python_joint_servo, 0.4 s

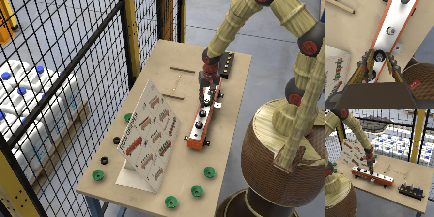R joints 2 4 44 110 -1 22 44, 442 -13 931, 1 -1 -100, -70 -71 0, 33. Torso joints 303. Base. Camera -142 1054 2136, 44 -54 -72, -79 -61 -2
arm.servo_j([0.030, 0.072, 0.764, 1.915, -0.012, 0.377, 0.759])
arm.gripper.move(0.033)
torso.move(0.303)
base.move(0.000, 0.000, 0.000)

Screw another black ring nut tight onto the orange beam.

arm.servo_j([0.029, 0.073, 0.764, 1.913, -0.010, 0.380, 1.684])
arm.gripper.move(0.023)
